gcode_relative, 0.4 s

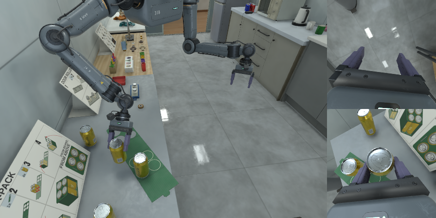R 312 -549 137, 39 -60 -70, -84 -54 0, 65. L 466 266 170, 9 -14 -99, -96 -29 -5, 94. Base. Camera 843 -756 784, -57 53 -63, 70 72 -2

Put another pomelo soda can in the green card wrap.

T1 G91 G1 X28.4 Y85.0 Z-2.4 A-0.2 B-0.1 C1.5 S55.8
